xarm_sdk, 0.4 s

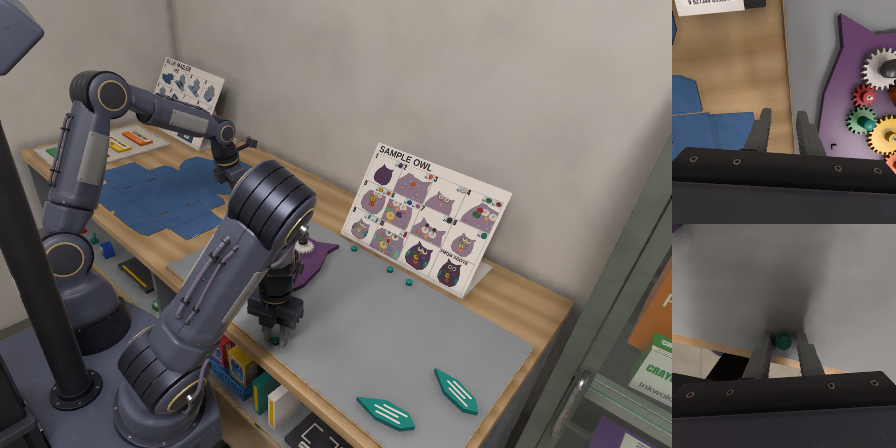R 329 -159 24, 0 0 -100, 35 -94 0, 29. L 562 265 113, 21 -4 -98, -17 -99 0, 29. Base. Camera -141 -694 799, 65 53 -55, 67 -74 7
right.set_servo_cartesian([329.0, -158.7, 24.2, 180.0, 0.2, 20.3])
right.set_gripper_position(222)
left.set_servo_cartesian([562.1, 265.2, 112.5, 179.9, -12.1, -9.8])
left.set_gripper_position(224)
base.move(0.0, 0.0, 0.0)

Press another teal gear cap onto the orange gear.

right.set_servo_cartesian([329.9, -158.6, 23.6, 180.0, 0.2, 20.3])
right.set_gripper_position(0)
left.set_servo_cartesian([562.3, 265.1, 112.3, 179.9, -12.1, -9.8])
base.move(0.1, -0.1, 0.0)
